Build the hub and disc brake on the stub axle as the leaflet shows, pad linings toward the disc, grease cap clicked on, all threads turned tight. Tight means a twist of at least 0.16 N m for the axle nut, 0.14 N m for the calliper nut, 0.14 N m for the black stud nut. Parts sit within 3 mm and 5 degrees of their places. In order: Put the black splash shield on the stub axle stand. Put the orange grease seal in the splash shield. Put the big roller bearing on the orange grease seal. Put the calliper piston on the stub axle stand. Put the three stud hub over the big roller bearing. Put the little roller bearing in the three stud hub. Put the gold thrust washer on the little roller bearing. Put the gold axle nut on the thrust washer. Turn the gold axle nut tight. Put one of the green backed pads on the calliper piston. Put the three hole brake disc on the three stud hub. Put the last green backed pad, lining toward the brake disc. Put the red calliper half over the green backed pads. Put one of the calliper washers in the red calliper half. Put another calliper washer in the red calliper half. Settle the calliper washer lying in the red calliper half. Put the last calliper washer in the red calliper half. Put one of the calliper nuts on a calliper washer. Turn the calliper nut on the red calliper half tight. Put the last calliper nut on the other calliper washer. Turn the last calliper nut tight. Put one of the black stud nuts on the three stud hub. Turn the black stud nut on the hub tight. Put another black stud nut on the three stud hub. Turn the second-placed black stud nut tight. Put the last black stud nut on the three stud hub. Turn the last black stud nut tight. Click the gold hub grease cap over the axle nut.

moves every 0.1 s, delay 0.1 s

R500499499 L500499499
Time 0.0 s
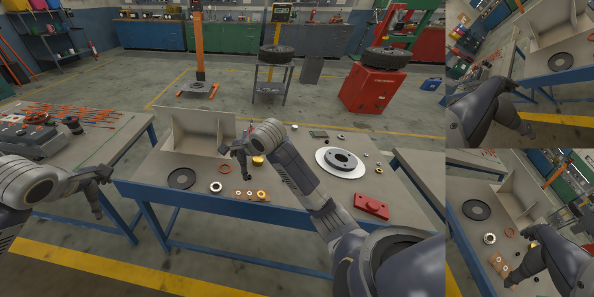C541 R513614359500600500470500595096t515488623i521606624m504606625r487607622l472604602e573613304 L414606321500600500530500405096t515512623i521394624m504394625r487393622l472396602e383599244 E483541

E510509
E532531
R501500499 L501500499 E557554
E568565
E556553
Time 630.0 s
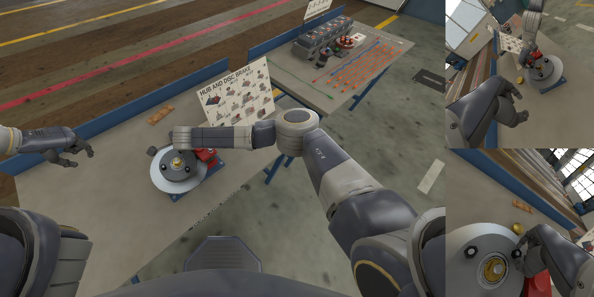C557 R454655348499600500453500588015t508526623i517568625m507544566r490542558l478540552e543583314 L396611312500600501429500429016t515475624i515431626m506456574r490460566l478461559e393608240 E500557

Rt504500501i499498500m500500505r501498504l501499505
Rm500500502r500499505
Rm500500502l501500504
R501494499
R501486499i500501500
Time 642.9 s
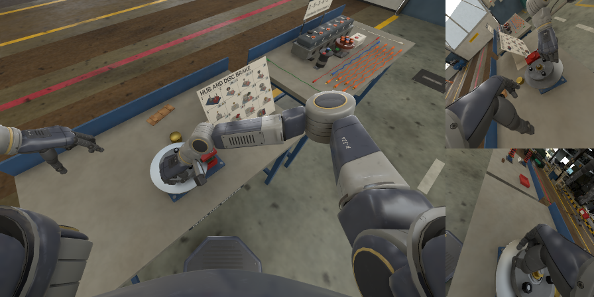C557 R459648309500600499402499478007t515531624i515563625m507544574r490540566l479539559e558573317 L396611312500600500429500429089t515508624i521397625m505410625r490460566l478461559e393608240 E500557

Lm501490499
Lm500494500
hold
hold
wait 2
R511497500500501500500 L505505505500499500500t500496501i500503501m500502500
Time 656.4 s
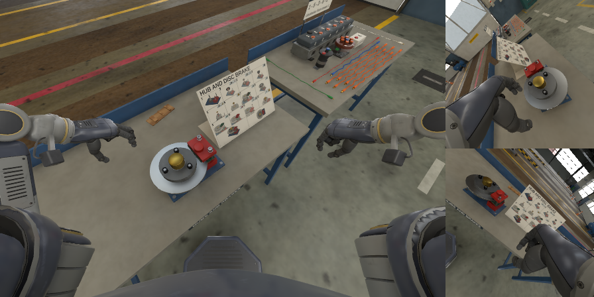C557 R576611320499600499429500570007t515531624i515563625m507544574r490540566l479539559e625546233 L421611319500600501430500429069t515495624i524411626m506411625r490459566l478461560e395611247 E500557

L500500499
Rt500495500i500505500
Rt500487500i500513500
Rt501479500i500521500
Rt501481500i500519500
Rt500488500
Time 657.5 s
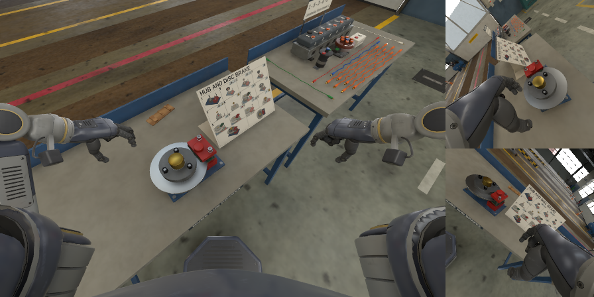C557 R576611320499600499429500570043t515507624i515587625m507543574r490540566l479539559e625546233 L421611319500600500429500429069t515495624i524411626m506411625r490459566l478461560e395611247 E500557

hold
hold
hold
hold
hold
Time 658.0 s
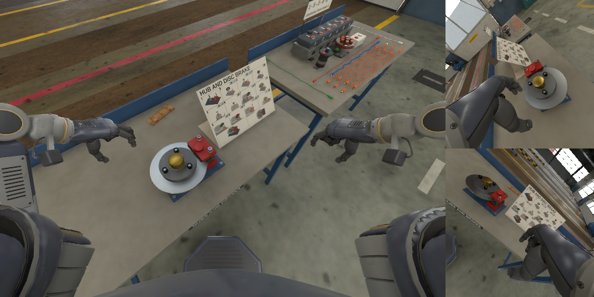C557 R576611320499600499429500570043t515507624i515587625m507543574r490540566l479539559e625546233 L421611319500600500429500429069t515495624i524411626m506411625r490459566l478461560e395611247 E500557

done
